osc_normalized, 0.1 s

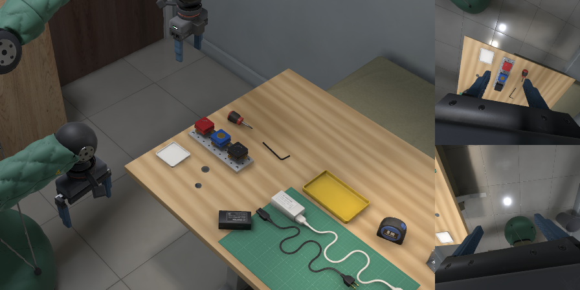R 699 58 237, 0 0 -100, 0 -100 0, 110. L 530 596 312, -1 0 -100, -2 100 0, 70. Camera 1458 -437 1310, -44 56 -70, 76 64 4

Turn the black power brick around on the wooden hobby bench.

[0.002, 0.006, -0.001, -0.002, 0.003, 0.002, -1.00, 0.073, -0.040, -0.024, 0.004, -0.009, 0.012, -0.27]
